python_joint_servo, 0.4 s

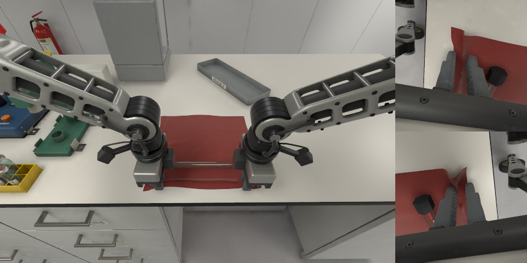R joints 107 33 -126 120 -90 60 -6, 349 -123 13, 0 0 -100, -100 1 0, 14. L joints 110 25 -128 118 -86 56 -5, 352 96 13, 0 0 -100, 100 -1 0, 16. Torso joints 466. Base. Head 0 45. Camera 120 0 422, 71 0 -71, 0 -100 0
right.servo_j([1.869, 0.569, -2.196, 2.103, -1.577, 1.049, -0.104])
right.gripper.move(0.014)
left.servo_j([1.917, 0.434, -2.240, 2.055, -1.505, 0.974, -0.093])
left.gripper.move(0.016)
torso.move(0.466)
base.move(0.000, 0.000, 0.000)
head.move(0.000, 0.785)

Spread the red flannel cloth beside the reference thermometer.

right.servo_j([1.863, 0.570, -2.196, 2.086, -1.572, 1.048, -0.122])
right.gripper.move(0.004)
left.servo_j([1.911, 0.438, -2.241, 2.039, -1.502, 0.974, -0.112])
left.gripper.move(0.002)
head.move(-0.001, 0.784)
